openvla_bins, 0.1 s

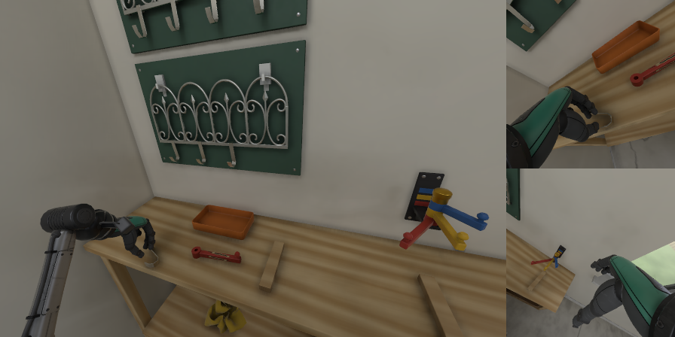R 434 -154 35, 7 91 41, 34 -41 85, 96, tips 15 -12 123, 21 106 124, 4 106 125, -13 107 122, -28 104 102. L -310 230 543, 8 91 41, -18 42 -89, 13, tips 15 -33 124, 24 -61 126, 6 -61 125, -10 -40 66, -21 -39 59. Base. Head 21 14. Camera 467, -7 -91 -41

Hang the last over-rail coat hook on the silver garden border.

128 128 128 128 128 128 255 128 128 128 128 128 128 128 128 128 128 128 128 128 128 128 130 136 129 127 129 128 34 128 128 128 128 128 128 128 128 128 128 128 128 128 128 128 128 128 128 128 128
